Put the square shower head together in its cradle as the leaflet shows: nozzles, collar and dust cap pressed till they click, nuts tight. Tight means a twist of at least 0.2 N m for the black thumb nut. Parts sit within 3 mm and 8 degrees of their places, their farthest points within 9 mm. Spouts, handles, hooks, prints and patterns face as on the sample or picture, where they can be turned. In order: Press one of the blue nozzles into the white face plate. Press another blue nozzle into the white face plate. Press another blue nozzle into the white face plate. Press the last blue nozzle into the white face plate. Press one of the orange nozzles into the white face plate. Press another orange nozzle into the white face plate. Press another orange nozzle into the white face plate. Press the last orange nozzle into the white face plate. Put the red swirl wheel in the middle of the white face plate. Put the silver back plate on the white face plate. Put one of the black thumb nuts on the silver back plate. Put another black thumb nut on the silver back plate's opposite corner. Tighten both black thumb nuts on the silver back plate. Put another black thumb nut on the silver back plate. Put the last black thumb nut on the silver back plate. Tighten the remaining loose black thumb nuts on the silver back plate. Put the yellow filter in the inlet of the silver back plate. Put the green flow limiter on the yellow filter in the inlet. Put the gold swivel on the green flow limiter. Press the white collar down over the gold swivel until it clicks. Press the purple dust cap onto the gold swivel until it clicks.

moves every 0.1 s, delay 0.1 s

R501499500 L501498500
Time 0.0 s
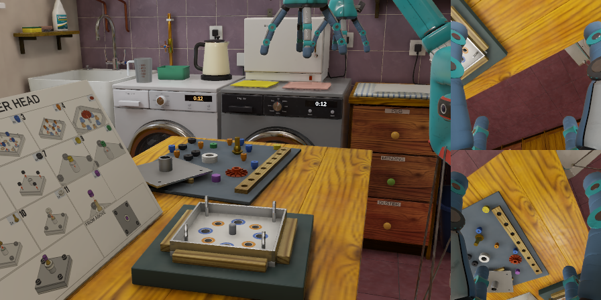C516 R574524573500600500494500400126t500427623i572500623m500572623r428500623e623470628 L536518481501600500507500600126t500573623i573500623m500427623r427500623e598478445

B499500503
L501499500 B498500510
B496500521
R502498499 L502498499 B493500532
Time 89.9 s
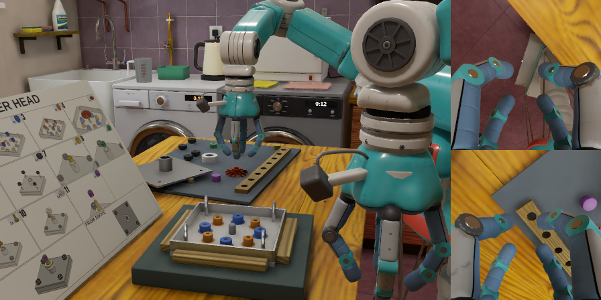C516 R505572497500600500523500597034t500476623i523500623m500524623r477500623e534501560 L536561352500600500404500528038t500525623i525500623m500474623r475500623e594490312

R499500555
R500503553
R500514546
R500525535
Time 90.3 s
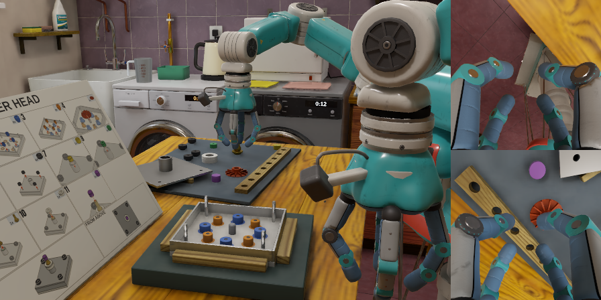C516 R505573521500600500523500597034t500476623i523500623m500524623r477500623e551507574 L536561352500600500404500528038t500525623i525500623m500474623r475500623e594490312

R499526520
R499521507
R500512501
hold
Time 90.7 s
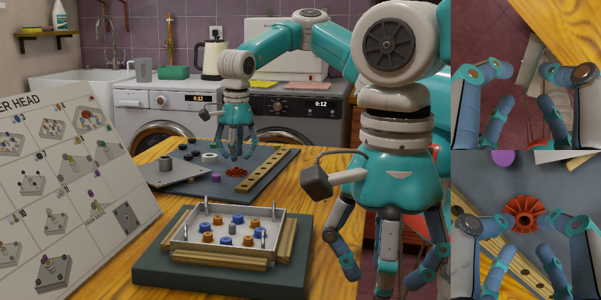C516 R505584528500600500523500597034t500476623i523500623m500524623r477500623e555511578 L536561352500600500404500528038t500525623i525500623m500474623r475500623e594490312

R501499500
hold
R501500500
R501506499
R500512498t500504500i496500500m500497500r504500500
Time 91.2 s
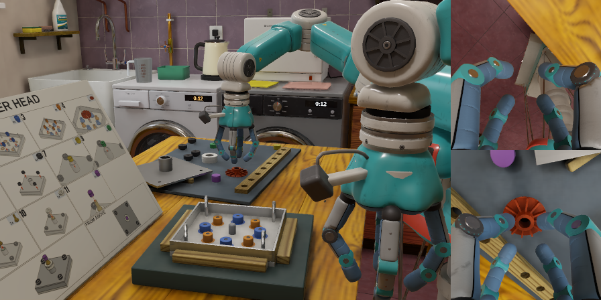C516 R505585528500600500523500597034t500476623i523500623m500524623r477500623e555511578 L536561352500600500404500528038t500525623i525500623m500474623r475500623e594490312

R500514499t500505500i495500500m500491500r505500500
R500513500t500505500i495500500m500496500r505500500
R501507500t500505500i494500500m500495500r505500500
Rt500501499i498500499m500499499r502500499
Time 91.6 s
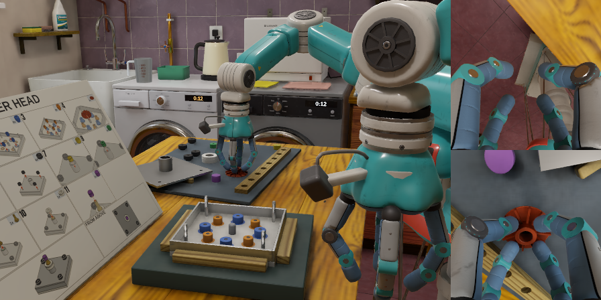C516 R505591528500600500523500597024t500481623i519500623m500519623r481500623e553512577 L536561352500600500404500528038t500525623i525500623m500474623r475500623e594490312

Rt500506497i490500496m500490496r510500496
Rt500513493i480500489m500480489r520500489
Rt500520489i472500481m500472482r528500482
R500497500t500519489i472500481m500473482r528500481
